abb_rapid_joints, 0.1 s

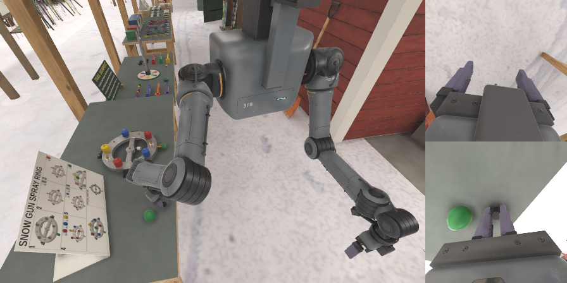R joints 80 14 136 123 56 -31 106, 128 -461 18, -1 0 -100, -54 84 0, 19. L joints 20 -1 -6 82 4 -102 1, 542 206 48, 0 0 -100, 0 -100 0, 94. Torso joints 529. Base. Camera 641 -354 832, -70 18 -69, 28 96 -3
T_ROB_R: MoveAbsJ [80.4,13.6,136.0,123.5,55.8,-30.5,106.0], vmax, fine, tool0;
T_ROB_R: g_MoveTo 18.9;
T_ROB_L: MoveAbsJ [19.7,-1.1,-5.7,82.0,4.5,-101.7,1.4], vmax, fine, tool0;
T_ROB_L: g_MoveTo 94.0;
Set_torso [529.5];
Set_base [0.0,0.0,0.0];

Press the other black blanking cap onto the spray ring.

T_ROB_R: MoveAbsJ [81.1,13.8,135.1,124.5,56.7,-30.1,104.7], vmax, fine, tool0;
T_ROB_R: g_MoveTo 0.0;
Set_base [-0.1,0.0,0.0];
